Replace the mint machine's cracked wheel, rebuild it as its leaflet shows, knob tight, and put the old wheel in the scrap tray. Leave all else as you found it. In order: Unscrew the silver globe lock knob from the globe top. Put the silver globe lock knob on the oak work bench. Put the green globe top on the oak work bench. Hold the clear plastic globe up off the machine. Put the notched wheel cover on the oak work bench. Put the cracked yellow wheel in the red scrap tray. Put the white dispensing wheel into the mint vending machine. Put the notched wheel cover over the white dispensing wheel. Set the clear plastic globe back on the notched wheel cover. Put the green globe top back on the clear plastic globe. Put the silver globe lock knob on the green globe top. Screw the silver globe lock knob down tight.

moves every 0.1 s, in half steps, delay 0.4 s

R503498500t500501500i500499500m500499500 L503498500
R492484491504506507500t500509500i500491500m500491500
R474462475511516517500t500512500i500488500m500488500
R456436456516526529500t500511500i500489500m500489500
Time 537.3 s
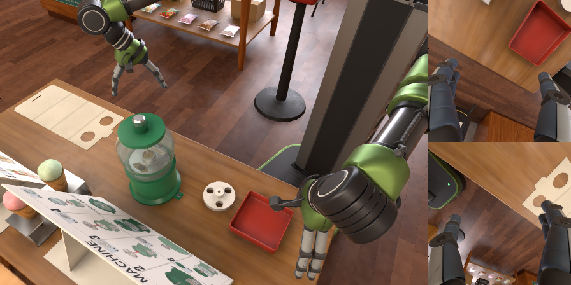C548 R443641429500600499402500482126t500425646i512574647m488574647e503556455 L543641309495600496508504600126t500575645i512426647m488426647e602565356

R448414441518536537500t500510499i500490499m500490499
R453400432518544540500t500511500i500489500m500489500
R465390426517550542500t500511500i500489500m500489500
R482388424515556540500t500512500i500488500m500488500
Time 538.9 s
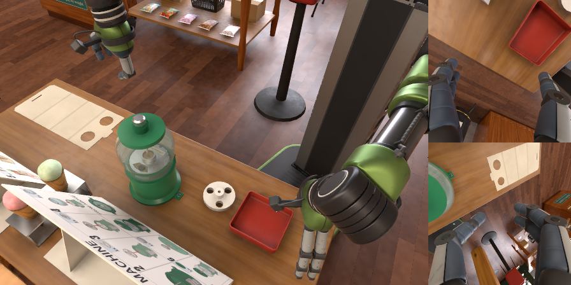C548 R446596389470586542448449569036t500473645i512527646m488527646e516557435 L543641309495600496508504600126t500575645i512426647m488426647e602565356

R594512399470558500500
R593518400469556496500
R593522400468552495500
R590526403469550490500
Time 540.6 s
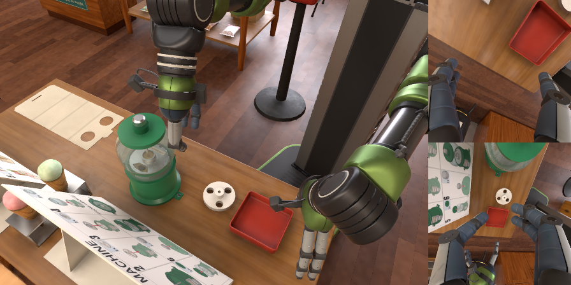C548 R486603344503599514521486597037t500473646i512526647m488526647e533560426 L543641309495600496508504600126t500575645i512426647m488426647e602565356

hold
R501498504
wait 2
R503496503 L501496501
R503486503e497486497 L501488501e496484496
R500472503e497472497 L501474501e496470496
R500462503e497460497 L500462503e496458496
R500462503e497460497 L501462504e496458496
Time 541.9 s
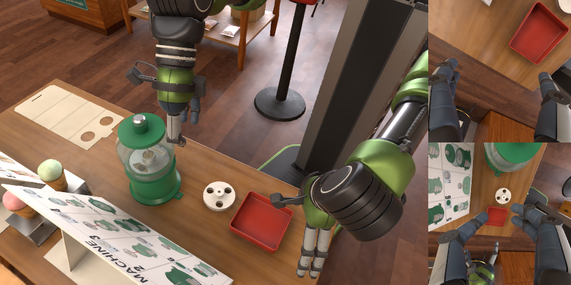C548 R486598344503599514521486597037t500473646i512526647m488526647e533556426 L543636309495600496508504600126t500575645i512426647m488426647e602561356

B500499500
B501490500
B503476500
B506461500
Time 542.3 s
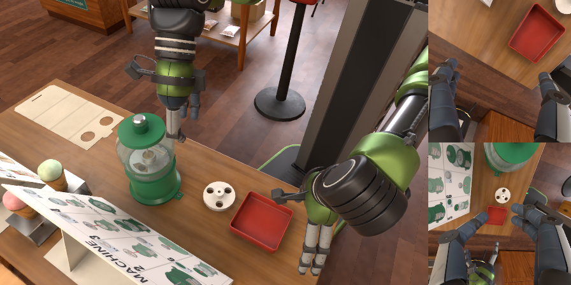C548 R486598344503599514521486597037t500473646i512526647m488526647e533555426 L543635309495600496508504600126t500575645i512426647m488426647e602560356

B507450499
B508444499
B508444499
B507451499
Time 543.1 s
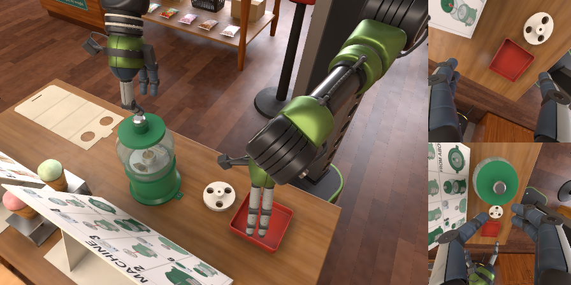C548 R460598366504599514522486597037t500473646i512526647m488526647e509555447 L517635331496600496508505600126t500575645i512426647m488426647e577560377

hold
hold
hold
hold
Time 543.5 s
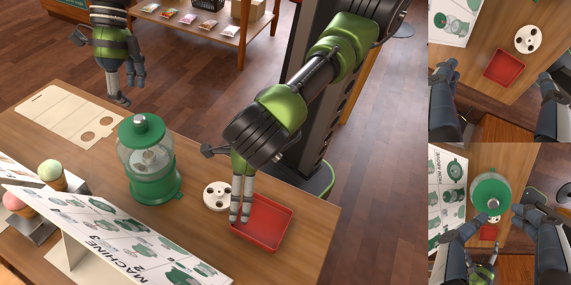C548 R458597368503599514521486597037t500473646i512526647m488526647e505555450 L515635333495600496508504600126t500575645i512426647m488426647e573560380

hold
hold
hold
hold
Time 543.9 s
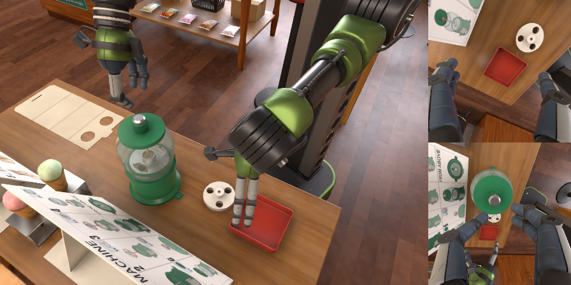C548 R457598368503599514522486597037t500473646i512526647m488526647e505555450 L514635333495600496508504600126t500575645i512426647m488426647e573560380

hold
hold
hold
R499532501499510501500
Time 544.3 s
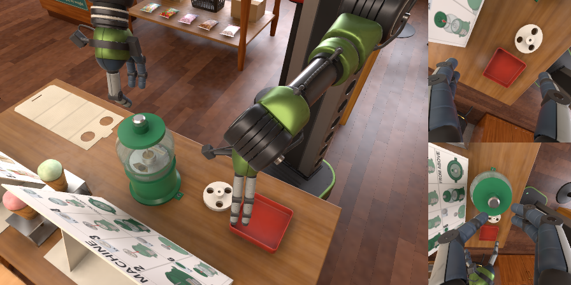C548 R457597368503599514522486597037t500473646i512526647m488526647e504555450 L514635333495600496508504600126t500575645i512426647m488426647e573560380

R499566499497520500500
R500590497497526500500
R500592497497526500500
R500576500499522501500
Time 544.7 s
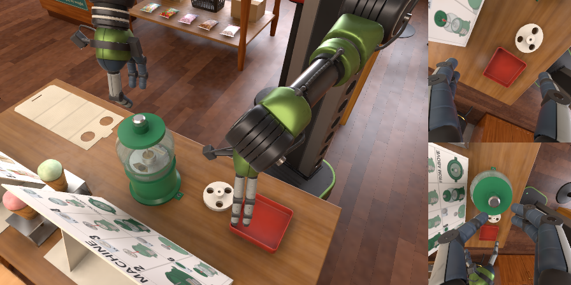C548 R457598368503599514522486596037t500473646i512526647m488526647e505555450 L514635333495600496508504600126t500575645i512426647m488426647e573560380

R500560503499518501500
R501536504
R501518504
hold
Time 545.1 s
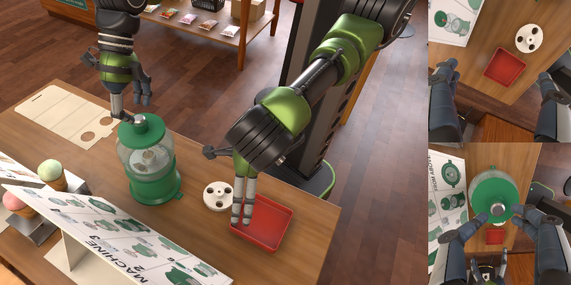C548 R457613367505599513536486592037t500473646i512526647m488526647e506556451 L514635333495600496508504600126t500575645i512426647m488426647e573560380

hold
hold
R501498501501500499500t500505500i500496500m500496500
R503496500506498497500t500511500i500489500m500489500
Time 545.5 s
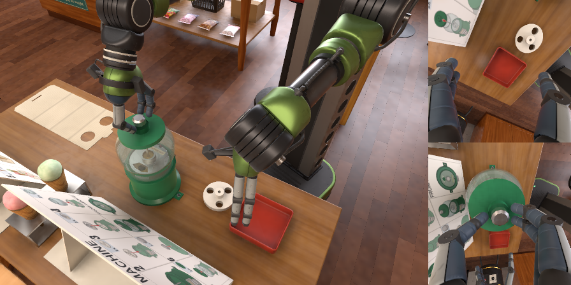C548 R457617367505599512540487591037t500473646i512526647m488526647e506556451 L514635333495600496508504600126t500575645i512426647m488426647e573560380

R501496499506496497500t500510497i500493498m500493498
R500496500504494499500t500503500i500498500m500498500
Rt500504499i500498500m500498500
R501496504500494500500t500517494i500486496m500487496
R501496504500494500500t500530485i500475490m500476490
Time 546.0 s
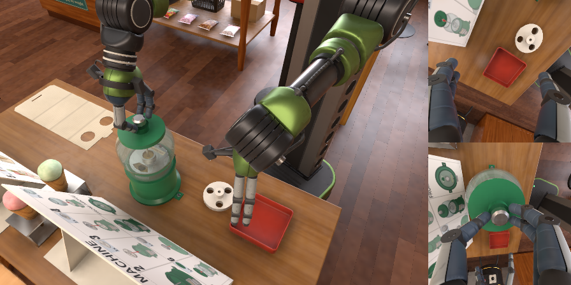C548 R457616367506599514539485591024t500479646i512520647m488519647e505555450 L514635333495600496508504600126t500575645i512426647m488426647e573560380

R503498503500490500500t500535479i500470486m500472487
R503496503500478500500t500534480i500472486
R503496503500462500500i500471486
R504496504500440500500
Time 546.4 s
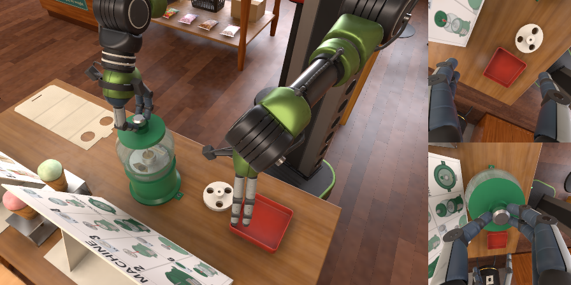C548 R457616367506599515536484592020t500481645i512519646m488517646e505555450 L514635333495600496508504600126t500575645i512426647m488426647e573560380

R504496504500418500500
R505496506500390500500
R505496506500366500500
R507496507499350499500
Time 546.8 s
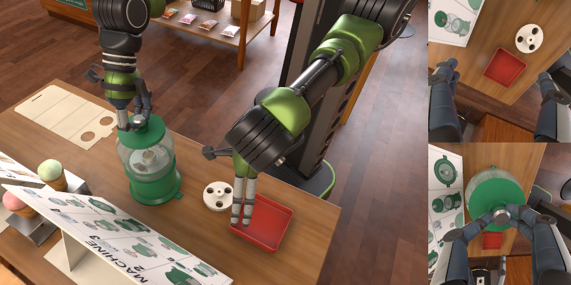C548 R457617367503599516520484597018t500483644i512518646m488517646e504554449 L514635333495600496508504600126t500575645i512426647m488426647e573560380

R505496509499342499500
R505496509500340497500
R503496509500338497500
R503494509500338497500
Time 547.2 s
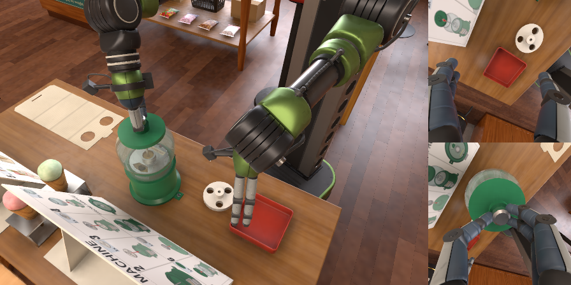C548 R458617367491598515450483585018t500483644i512518646m488517646e502552448 L514635333495600496508504600126t500575645i512426647m488426647e573560380

R501494510500338497500
R498494510501340499500
R498494510501340499500
R497494508501340499500
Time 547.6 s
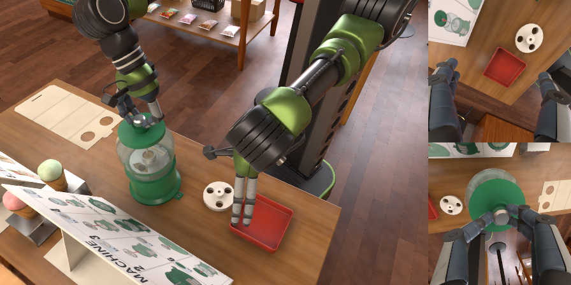C548 R458617367483598503403483518018t500483644i512518646m488517646e497544442 L514635333495600496508504600126t500575645i512426647m488426647e573560380

R497494508503340500500
R495494507503338500500
R495494507503338500500
R496494504501338501500t500532482
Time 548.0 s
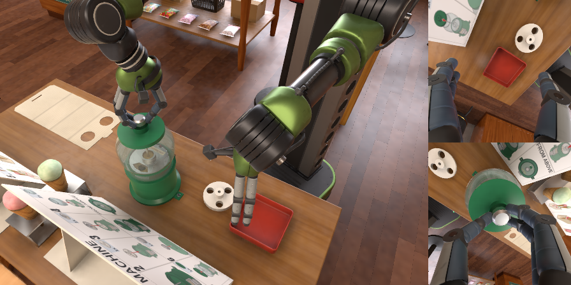C548 R458617368486599490417483448018t500482644i512518646m488517646e495536435 L514635333495600496508504600126t500575645i512426647m488426647e573560380

R496494504501338501500
R496494501500338503500
R496494501501338504500
R497494500501338504500
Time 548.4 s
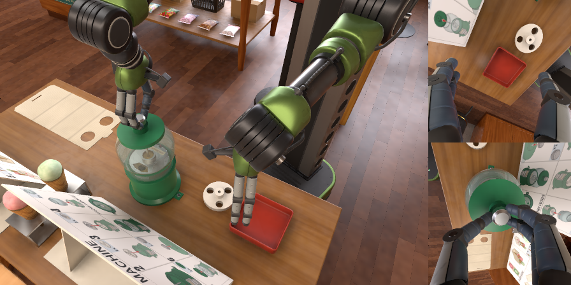C548 R458617368498599483485483403018t500482644i512518646m488517646e497534433 L514635333495600496508504600126t500575645i512426647m488426647e573560380

R499494499500338503500
R499494499500338503500
R500494497498338504500
R501494499497338503500
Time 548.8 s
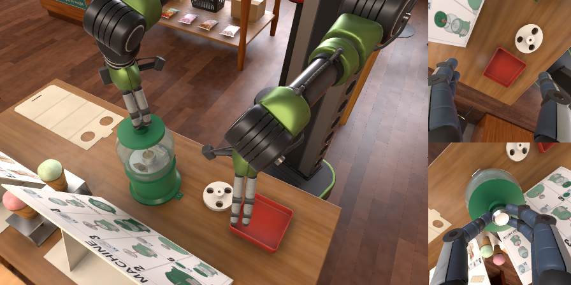C548 R457616368513598489571483432018t500482644i512518646m488517646e502543438 L514635333495600496508504600126t500575645i512426647m488426647e573560380

R503494497497340503500
R504494499497340503500
R504494499497348503500
R504494499497386503500
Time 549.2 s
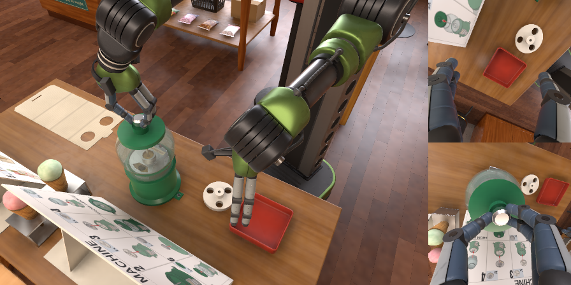C548 R457616368518598500598482498018t500482644i512518646m488517646e505550444 L514635333495600496508504600126t500575645i512426647m488426647e573560380

R503494500496432501500
hold
hold
hold
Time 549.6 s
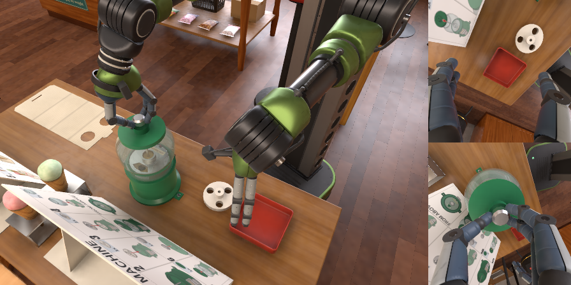C548 R457616367511599513566483573018t500482644i512518646m488516646e506554448 L514635333495600496508504600126t500575645i512426647m488426647e573560380

hold
R501494504500502500500t500525488i500477490m500480491
Rt500509497i500492497m500493497
R501494504500506500500t500499500i500501500m500501500
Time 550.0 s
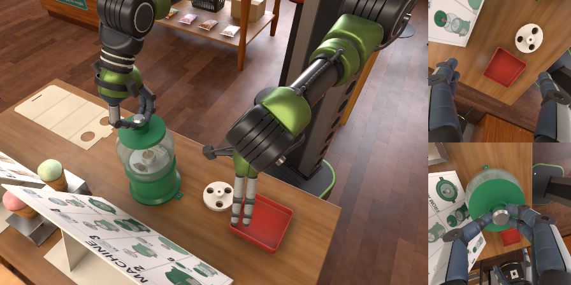C548 R457616367510599513560484578018t500482644i512518646m488517646e506555449 L514635333495600496508504600126t500575645i512426647m488426647e573560380

R501494504500516500500t500498500i500502500m500502500
R500496506500554500500t500498500i500503500m500503500
R500496506500598500500t500497500i500504500m500504500
R498498507500632500500t500494500i500506500m500507500
R498500507500650500500t500493500
